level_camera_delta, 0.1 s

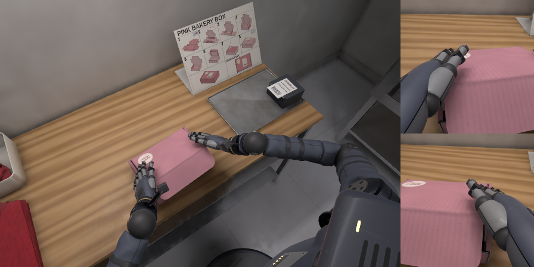R 1 816 412, -54 78 -33, -48 3 87, 29, tips 55 104 74, 27 141 100, 2 154 101, -17 145 97, -40 124 85. L -127 813 316, 46 78 42, 70 -3 -71, 30, tips 57 -104 74, 27 -143 96, 5 -153 102, -19 -141 101, -40 -123 85. Base. Camera 1728, 0 84 54, 100 0 0

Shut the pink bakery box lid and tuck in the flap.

R487476502485510508496t500500500i500499500m506495505r500500500l500500500 L501477512503490483499t499500500i500500500m499502503r504498498l500500500 B500500500
